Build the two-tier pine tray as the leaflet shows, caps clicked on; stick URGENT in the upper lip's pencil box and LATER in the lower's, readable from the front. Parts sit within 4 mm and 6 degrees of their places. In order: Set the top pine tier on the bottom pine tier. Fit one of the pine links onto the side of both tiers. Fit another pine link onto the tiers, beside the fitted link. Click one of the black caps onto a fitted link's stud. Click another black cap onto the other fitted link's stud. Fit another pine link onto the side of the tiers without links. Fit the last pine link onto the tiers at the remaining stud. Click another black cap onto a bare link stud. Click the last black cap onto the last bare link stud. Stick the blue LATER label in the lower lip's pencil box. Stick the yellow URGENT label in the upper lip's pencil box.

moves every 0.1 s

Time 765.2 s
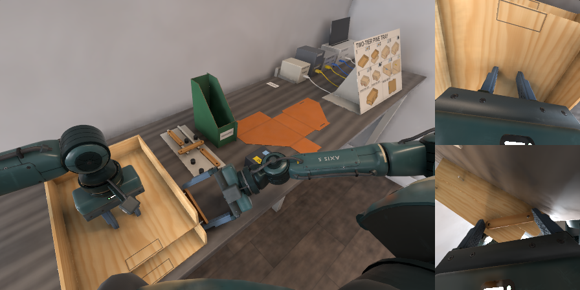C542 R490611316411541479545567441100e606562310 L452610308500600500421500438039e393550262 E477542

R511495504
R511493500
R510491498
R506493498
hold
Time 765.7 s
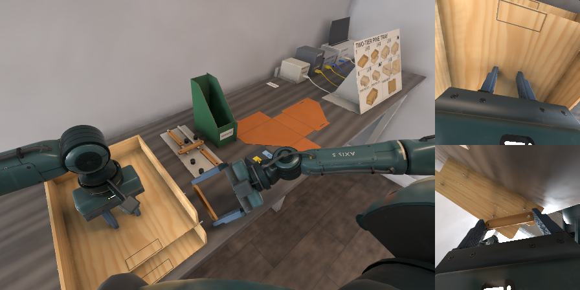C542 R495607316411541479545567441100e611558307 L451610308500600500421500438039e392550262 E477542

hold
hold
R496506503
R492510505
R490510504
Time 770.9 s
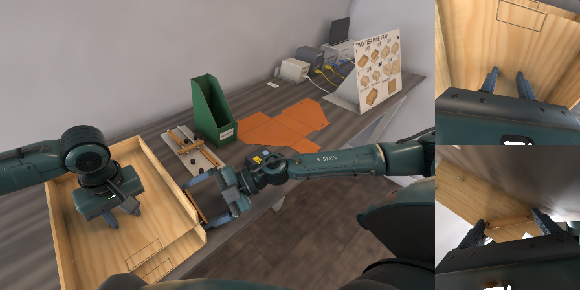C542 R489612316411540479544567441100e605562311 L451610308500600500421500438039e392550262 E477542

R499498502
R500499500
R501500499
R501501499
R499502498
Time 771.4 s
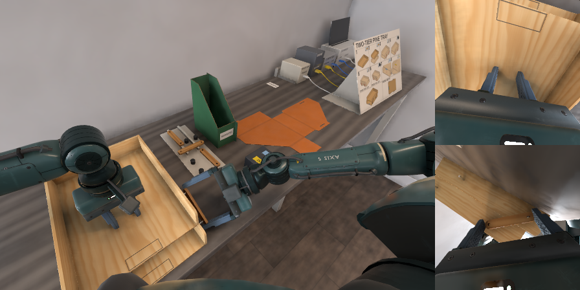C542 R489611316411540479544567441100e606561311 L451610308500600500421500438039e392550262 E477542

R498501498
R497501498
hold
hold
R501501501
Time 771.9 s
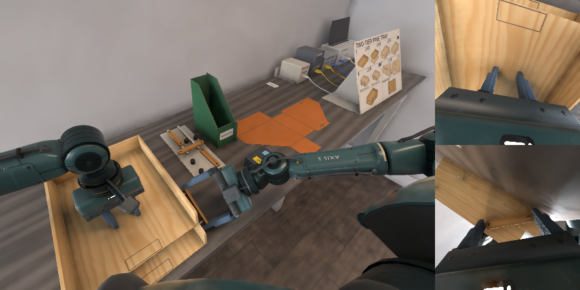C542 R489611315411541479545567441100e605561311 L451610308500600500421500438039e392550261 E477542

R505500504
R509498505
R510496503
R511492500
R511490498
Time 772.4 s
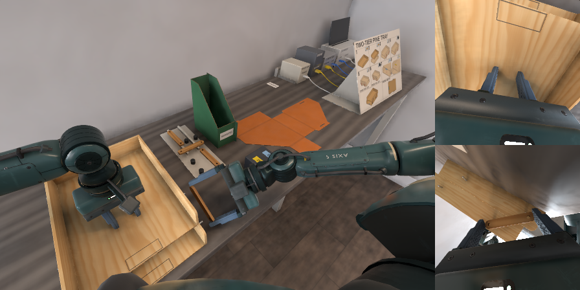C542 R494609316411540479544567441100e609559308 L451610308500600500421500438039e392550262 E477542

R506493499
hold
hold
hold
R495507503501502497500
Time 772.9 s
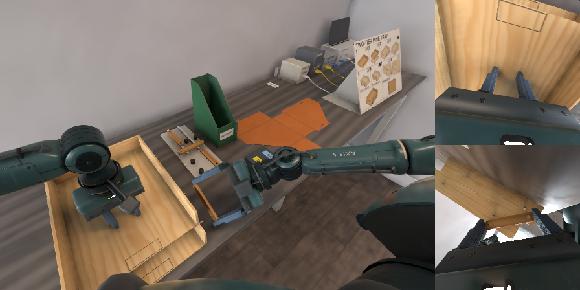C542 R495607316411541479544567441100e611558307 L451610308500600500421500438039e392550262 E477542

R490512505503505494500
R489510504503505495500
R491506501502503497500
R495504501
hold
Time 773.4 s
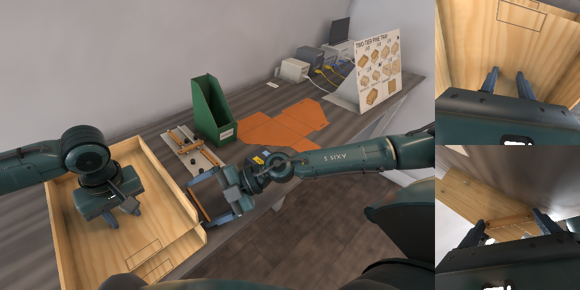C542 R491611317413547486545566441100e607557311 L451610308500600500421500438039e392550262 E477542

R499501501
hold
hold
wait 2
R498500500
R497500499
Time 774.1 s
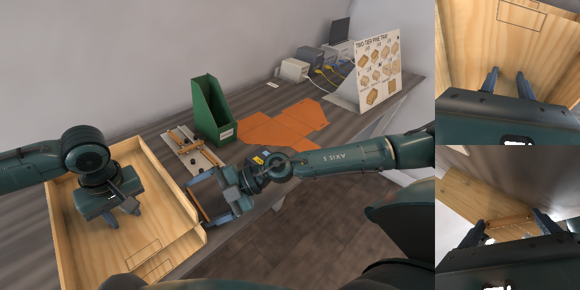C542 R491611317413547486545567441100e606557312 L451610308500600500421500438039e392550262 E477542

R497501499
R497501498
R496501498
hold
hold
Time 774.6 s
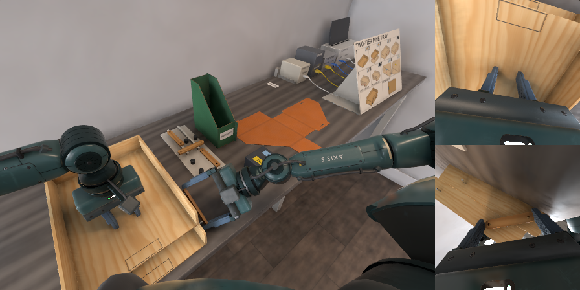C542 R489611316413547486545566441100e605556313 L451610308500600500421500438039e392550262 E477542

hold
R498500500
R497500499
R496500499500500500500
R496500498
hold
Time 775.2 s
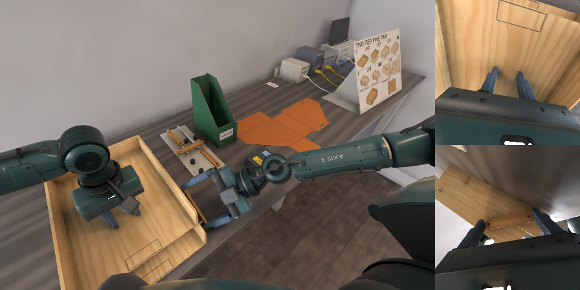C542 R489611316413547487545567441100e605556313 L451610308500600500421500438039e392550261 E477542

hold
R497500499500500500500 L500510500
R498500500501500501500
R500500501
R501501502502500501500 L500509500
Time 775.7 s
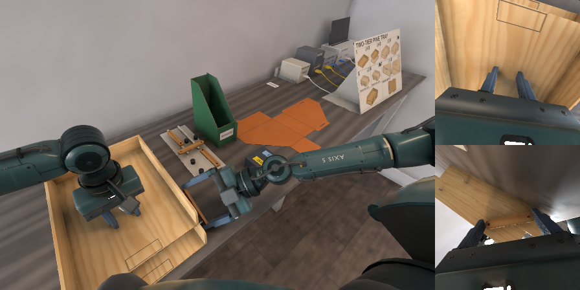C542 R489611315413547487545568441100e605556312 L452610308500600500421500438039e392550261 E477542

R500501502
R499501500 L500508500
R498500500
R498500499
R497500499
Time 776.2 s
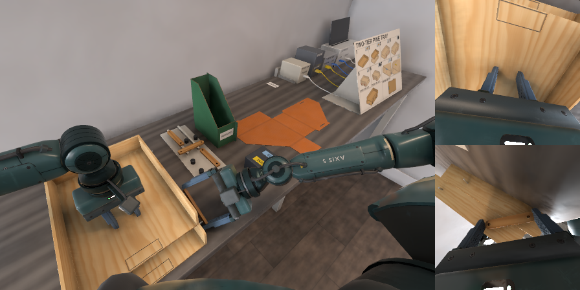C542 R489611316412547489544569442100e605556313 L451610307500600500421500438039e392550261 E477542

R496500498
hold
L500508500
hold
hold
R498500499500499501500
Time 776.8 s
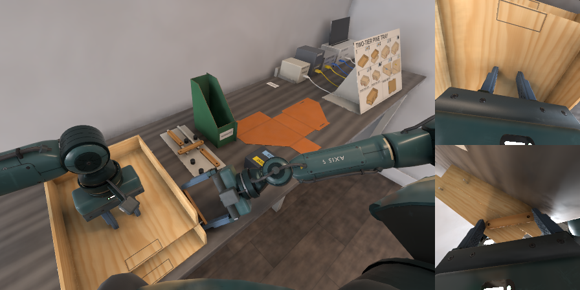C542 R489611315412547489544569442100e605555313 L451610307500600500421500438039e392550261 E477542

R498500500
R500500500501499501500
R500501501
hold
hold
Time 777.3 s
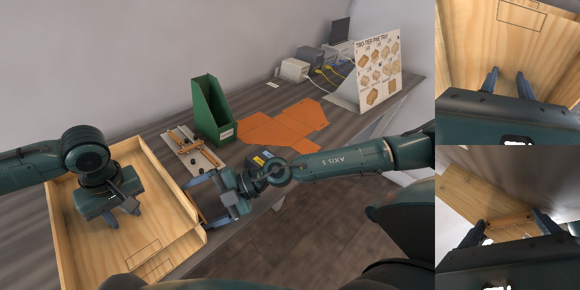C542 R489611315412546489544570443100e606557312 L452610307500600500421500438039e392550261 E477542

R499500500
R498500499
hold
R498500499
hold
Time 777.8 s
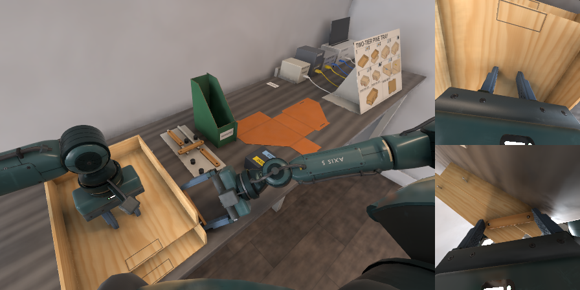C542 R488611315412546489544569443100e605557313 L452610307500600500421500438039e392550261 E477542

hold
R499500500
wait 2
R498500500
R497501499
R497501499
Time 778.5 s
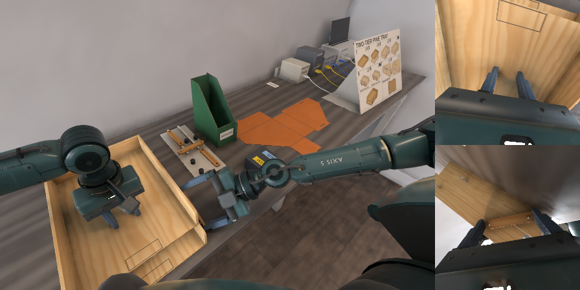C542 R488612315412546489544570443100e604556313 L451610307500600500421500438039e392550261 E477542

R497500499
R498500499
hold
hold
hold
R499500500500500500510
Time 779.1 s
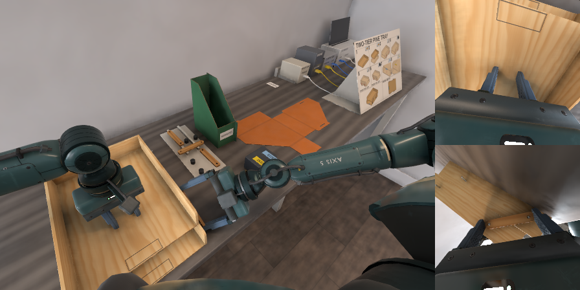C542 R488612314412546489544570443101e604556314 L451610307500600500421500438039e392550261 E477542

R499500501500500500505
R500501501
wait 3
R500501501
hold
hold
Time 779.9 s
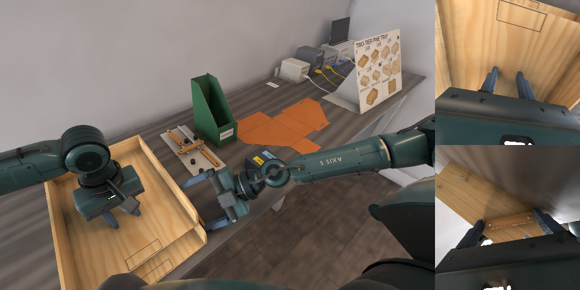C542 R488612315412546489544570443105e604556314 L452610307500600500421500438039e392550261 E477542

R501500502501497496500
R503501502502494494460
R502501502502496496460
R501500502501499498460
R500500501500500499490
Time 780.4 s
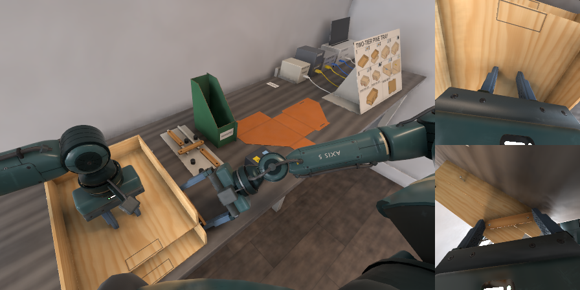C542 R489612315416552485551568448100e603553315 L452610308500600500421500438039e392550261 E477542

R499500501500500500490
R499500501500500500490
hold
hold
hold
hold
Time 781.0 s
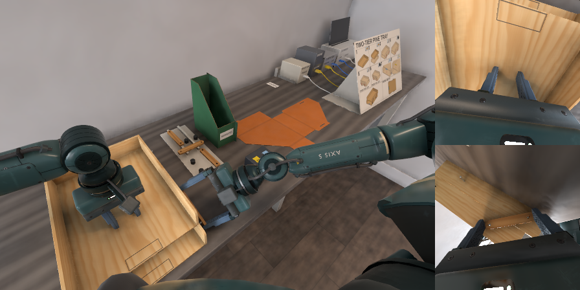C542 R489612315416552485551568448100e603553315 L451610307500600500421500438039e392550261 E477542

R499501500499501501500
R498501500499502502500
R498501500498502502500
R499500500498502501500
R499500500499502501500
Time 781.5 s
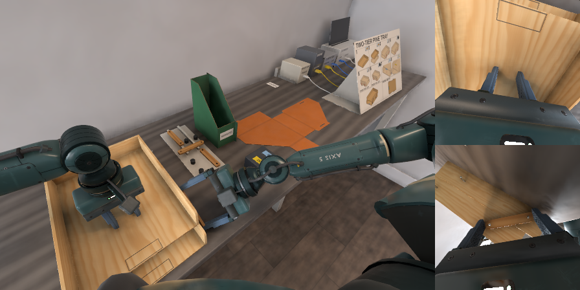C542 R488612315414550487548568445100e603554315 L451610308500600500421500438039e392550261 E477542

R499500500499502501500
R499501500498502502500
R498501500498502502500
R498501500499503501500
R498500499499503501500
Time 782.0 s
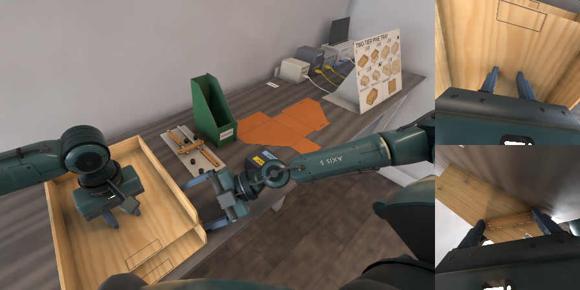C542 R488612315412547490543568441100e604555314 L451610308500600500421500438039e392550261 E477542

R498500499498502502500
R497500498498502502500
hold
hold
R497500499 L500507500
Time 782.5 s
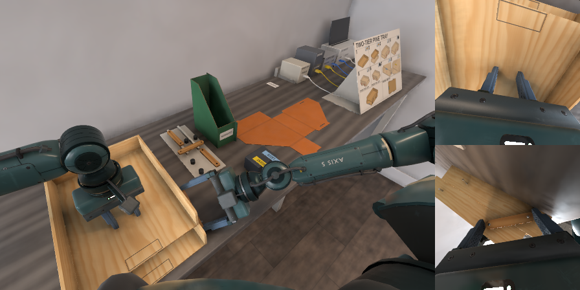C542 R488612315412546491542568440100e604555314 L451610307500600500421500438039e392550261 E477542

R498501500499500501510 L500506500
R499501501500501500505 L500505500
R501501501500501499505 L500504500
R501499500
R501499499500500500500
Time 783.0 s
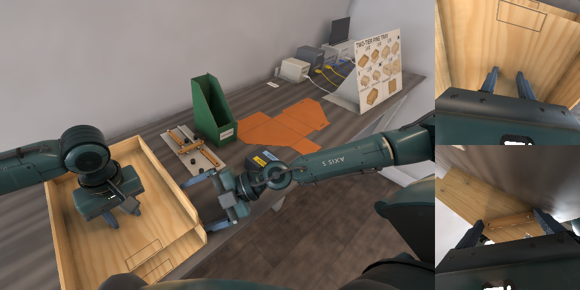C542 R488611315412547491542568440107e604554314 L452610307500600500421500438039e393550261 E477542

R501499499
R501499499
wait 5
R500500500
hold
hold
R504500502 L500501500
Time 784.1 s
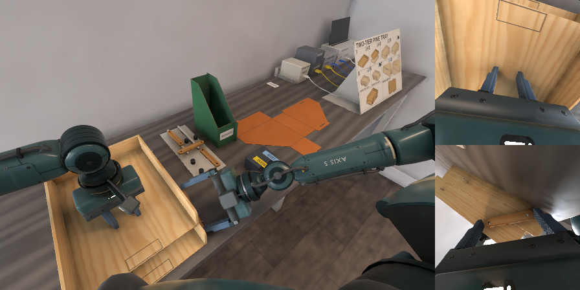C542 R489611314412547491542568440107e605553314 L452610307500600500421500438039e393550261 E477542

R509498505 L500498500
R519491510 L500492500
R526483516500501500500 L500484500e500490501
R518473529500504500500 L500474499e499482501
R502466542500507500500 L499465499e498479500
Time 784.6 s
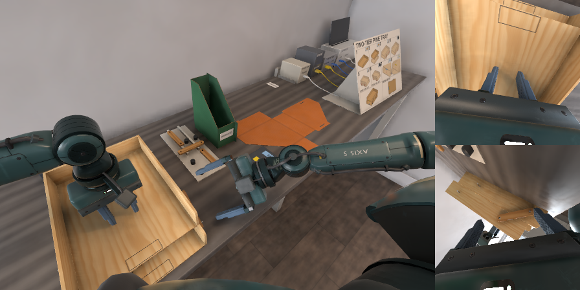C542 R498606320412547493541568439107e613551306 L452605307500600500421500438039e392546261 E477542

R492462549500510500500e498494505 L496454498e497478498
R490460548500511500500e491486512 L494446495e497475496
R494457546500512500500 L494446494e497475495
R499453545500513501500 L495452495e499477496
R504455539500511501500 L497471497
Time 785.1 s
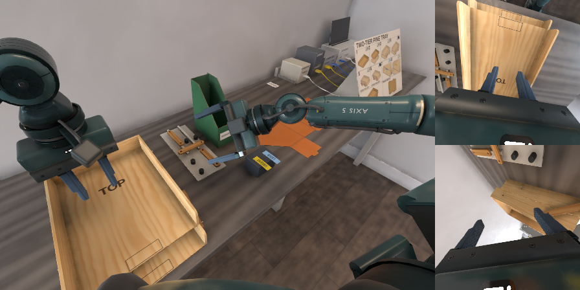C542 R495583345412547510529568433107e610543310 L449578305500600501421501438039e391533259 E477542

R506459533500508500500
R504476519500504500500
R501492506 L500501500
hold
R500501500
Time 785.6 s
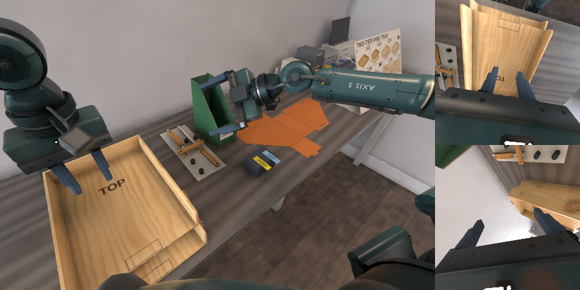C542 R496569357413547518522568430107e610540311 L449573304500600500421500438039e390531259 E477542

B500500501
B503500510
B509501527
B515502544
B518502555
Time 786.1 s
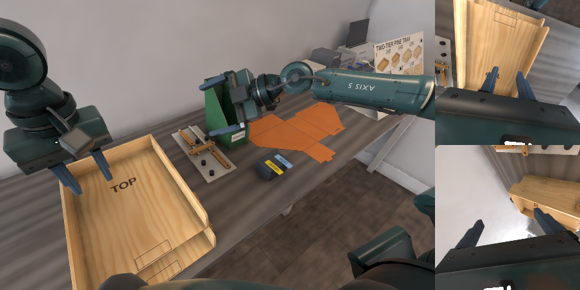C542 R496569357413546518522568430107e607540314 L449573304500600500421500438039e389531257 E477542

B519502559
B518502556
B515502545
B510502529
hold
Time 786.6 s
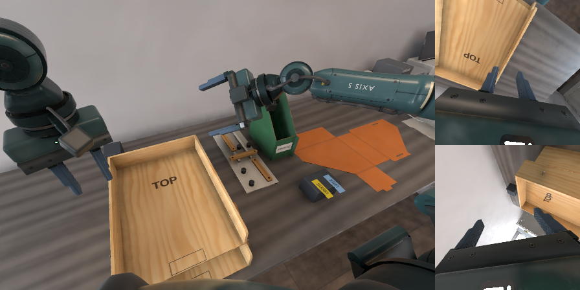C542 R497570357413547518522568430107e610540310 L449573304501600500421501438039e391531258 E477542

hold
hold
hold
hold
R504511510499502492500
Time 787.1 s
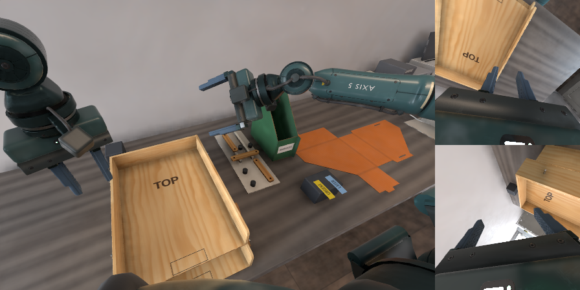C542 R497569357413547518522568430107e610540310 L449573304500600500421500438039e391531259 E477542

R509521519499505483500
R510525523499507476500
R511525522498508473500
R513524522498509471500
R514523521498510470500
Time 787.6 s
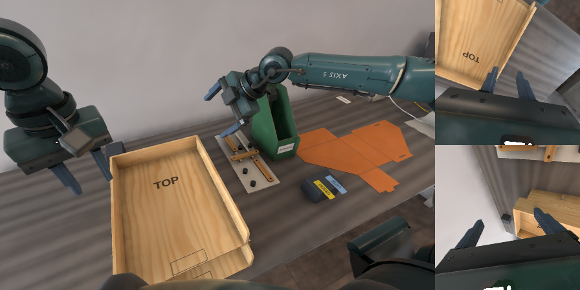C542 R502582368445579526540552424107e599534319 L449573304500600500421500438039e391531259 E477542

R513520519498510470500
R513519519499510470500e456483520
R514519519499509470500
R514518518498509470500
R514518518498509470500
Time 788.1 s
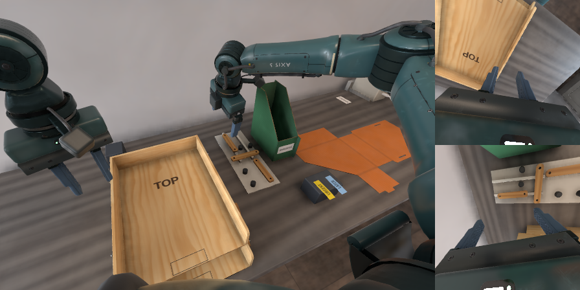C542 R509593378495596528547527416107e574528330 L449573304500600500421500438039e391531259 E477542

R514519518499509471500
R512522514499508473500
R509526510499507475500
R505529505499505483500
R503529502500503491500
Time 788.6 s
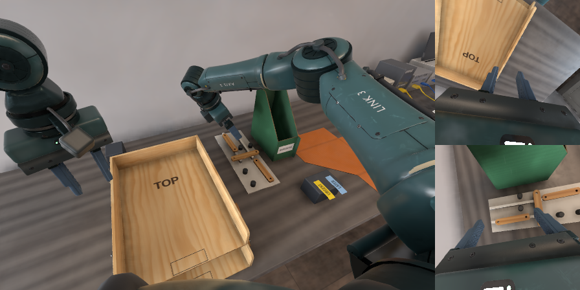C542 R515605386547586522541502409107e546536332 L449573304500600500421500438039e391531259 E477542

R502518501
R500506500
R500501500500500500500
hold
hold
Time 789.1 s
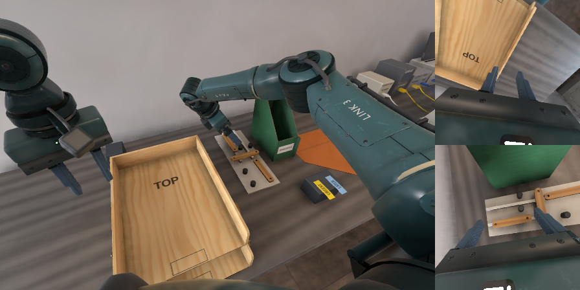C542 R516611386551583522539500408107e544539332 L449573304500600500421500438039e390531259 E477542

R500507498
R500514497500499500500
R501516497
R500514498
R500512500
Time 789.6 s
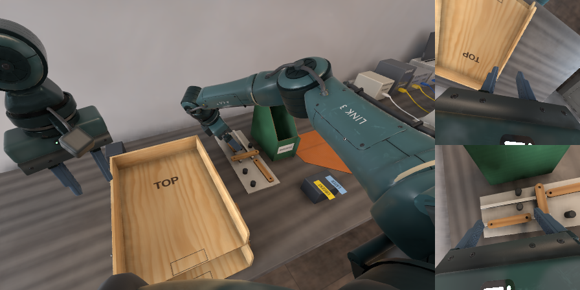C542 R516617385551583522540500408107e543542332 L449573304500600500421500438039e390531259 E477542

R500510500
R500506500
R500502500
hold
R500501500500500501460
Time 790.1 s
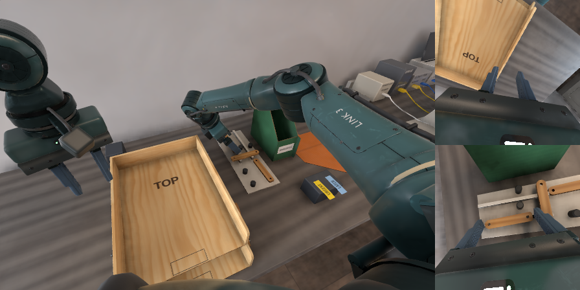C542 R516620385551583522540499408107e542544332 L449573304500600500421500438039e390531259 E477542

R500501500500500501460
R500501501501500500460
R500501501501500500490
R500500500500500500490
R500495500500500501490
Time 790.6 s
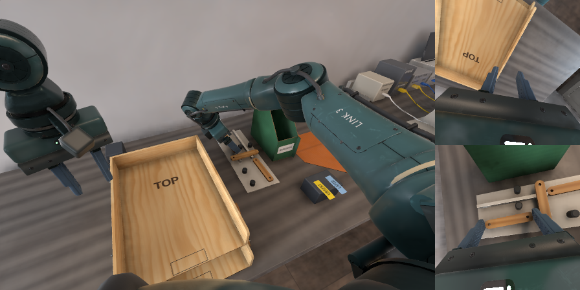C542 R516620385551583522540499408100e543544332 L449574304500600500421500438039e391531259 E477542

R500488501
R500483501
R500485499
R500491500
hold
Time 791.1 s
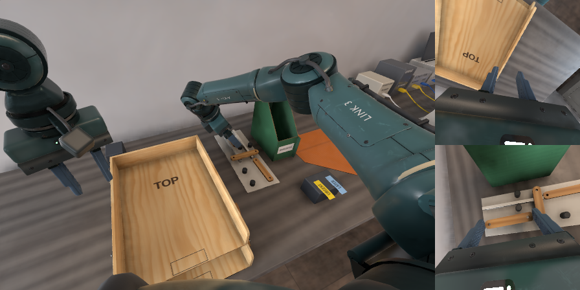C542 R516613385551583522540500408100e545540332 L449573304500600500421500438039e390531259 E477542

hold
hold
R501483494 L512509501500498500500
R502467484 L525519502500496500500
R505468466e524468499 L534526502500493500500
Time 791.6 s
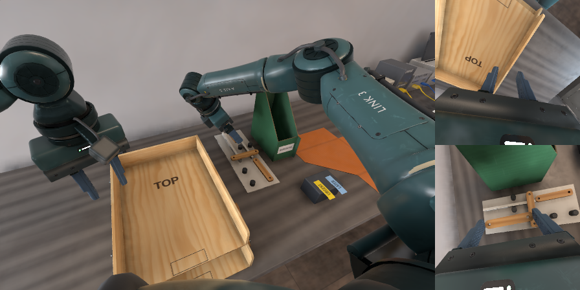C542 R517604380550583522540501408100e548534333 L456579305500600500424500435039e393533262 E477542

R509480449e531472497 L539530503500490500500
R515498448497500504500 L541531504500489500500
R518513457494498512500 L541531504500489500500
R510514467490496524500 L535531504500491500500
R498507476487495535500 L526530502500494500500
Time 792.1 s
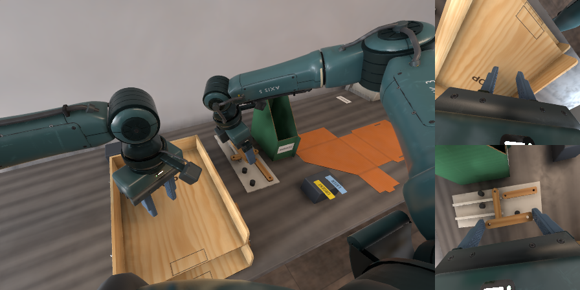C542 R522605357526595515544502410100e572528330 L477596307500600500438500422039e408540275 E477542

R491503481488495540500 L515528501500496500500
R490503484490496539500 L506523501
R491504486492496538500 L501517500
R492503488495496536500 L500512499
R492502489499496534500 L500509500
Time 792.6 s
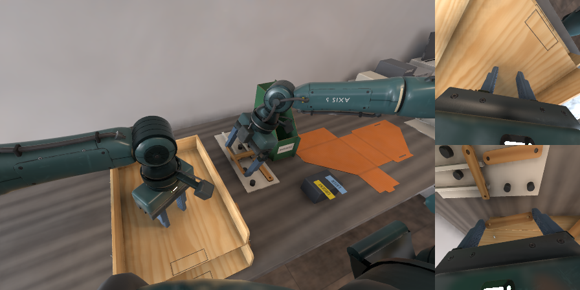C542 R518606349462593500544518412100e604539316 L480606307500600500439500420039e411547277 E477542

R492502490502496531500 L500509500e500501500
R491503492505495528500 L500509500
R489503494508495526500 L500508500
R487503497510495523500 L500505500
R485503500511494521500
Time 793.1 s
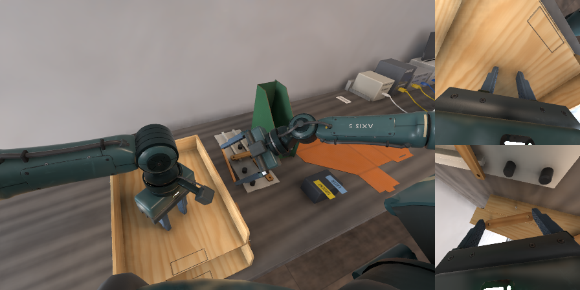C542 R511607346418558503534552421100e614547306 L480610307500600500439500420039e412548277 E477542

R484503504512493519500
R485502505511493516500
R490500503507495509500
hold
hold
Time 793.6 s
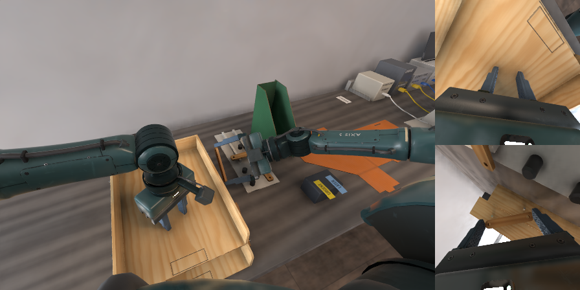C542 R506607347409541502528567431100e612554306 L480610307500600500439500420039e412548277 E477542

R500500500
hold
L499504500
L499506500
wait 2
R496506504500500501500 L499507500
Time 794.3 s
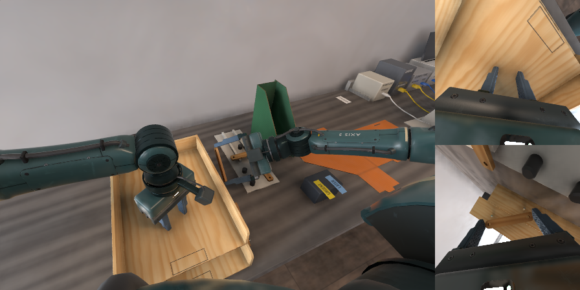C542 R506607347409541502529567431100e612554307 L480610308500600500439500420039e411548277 E477542

R493511507500499501500
R492511507
R493508504 L499508500
R495504502
R498501501500500500500 L499509500
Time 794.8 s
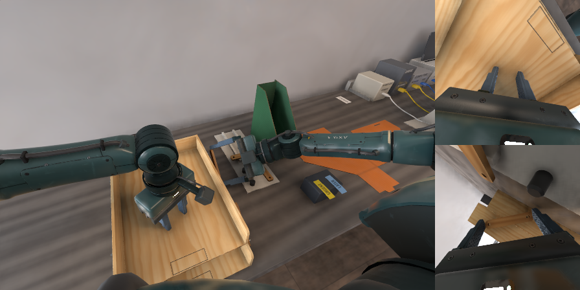C542 R503611350408540501528567432100e608558309 L480610308500600500439500420039e411548277 E477542

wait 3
R500500501
R499499501
R498500501
R497501500
R497501500
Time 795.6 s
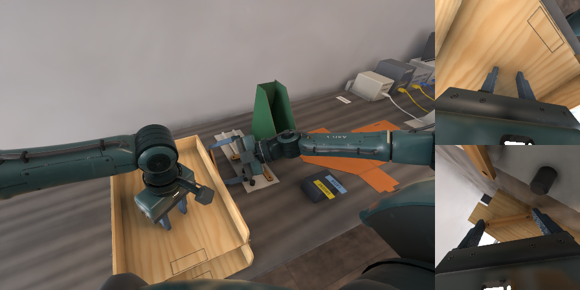C542 R502611350408540501528567432100e608558310 L480610308500600500439500420039e411548277 E477542

R497500499
hold
hold
hold
R499501500
R498501500
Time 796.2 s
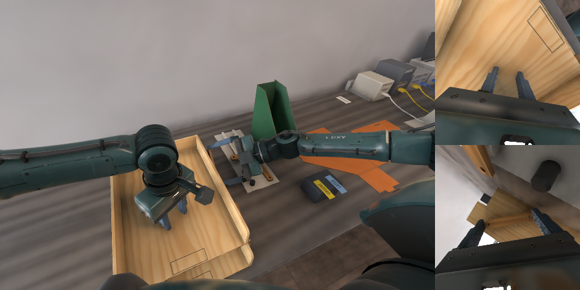C542 R501611349408540501528567432100e607558310 L480610308500600500439500420039e411548277 E477542

R497501499e498499502
R497501500e498499502
R497501500e498499502
Re499499501
hold
hold
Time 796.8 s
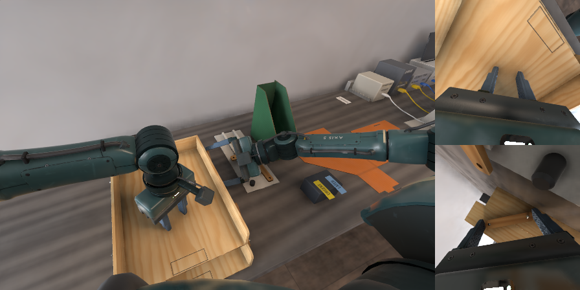C542 R500612349408540501529567432100e607558311 L480610308500600500439500420039e411548277 E477542

R498500500
R497500499
R496501499
R495501499
hold
